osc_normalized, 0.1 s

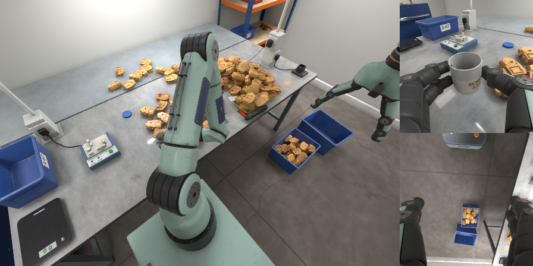R 592 51 433, 0 0 -100, 0 100 0, 152, tips 0 -92 177, 15 90 178, -15 90 178. L 176 545 123, -66 67 -34, 71 70 -1, 50, tips 0 36 176, 15 -36 178, -15 -36 178. Camera 16 58 827, 37 47 -80, 78 -62 0

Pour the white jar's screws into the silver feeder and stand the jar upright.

[0.000, 0.000, 0.000, 0.000, 0.000, 0.000, -1.00, 0.000, 0.000, 0.000, 0.000, 0.000, 0.000, 0.000, 0.000, 0.000, 0.135, 0.005, 0.027, -0.010, -0.003, -0.096, 0.54, 0.000, 0.000, 0.000, 0.000, 0.000, 0.000, 0.000, 0.000, 0.000]
